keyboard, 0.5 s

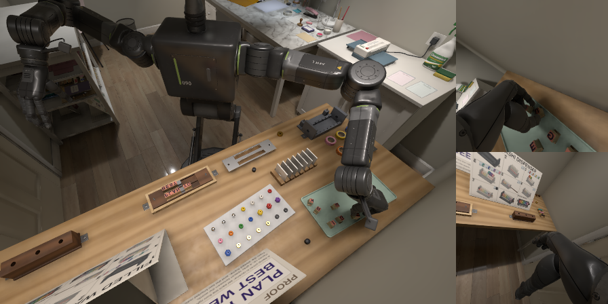R -546 453 494, 0 100 0, -15 0 -99, 96, tips 15 -12 123, 21 106 124, 4 106 125, -13 107 122, -28 104 102. L 428 646 230, 4 100 -1, -100 4 1, 10, tips 15 -29 124, 15 -65 125, 6 -43 74, -10 -41 66, -21 -39 60. Base. Camera 694, 0 81 59, 100 0 0

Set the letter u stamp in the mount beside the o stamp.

L> f14 x1
